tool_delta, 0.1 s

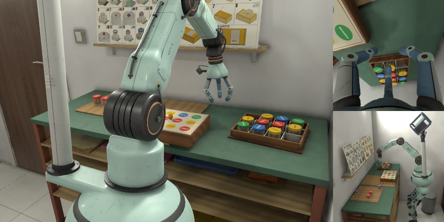R 208 412 1152, 11 99 -5, 94 -9 32, 56, tips 0 -36 147, 31 18 147, -31 18 147. Base. Camera 535, -2 37 93, 100 5 0

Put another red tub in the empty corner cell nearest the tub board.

R536462493502502505499t500500500i500500500m500500500 B500500500
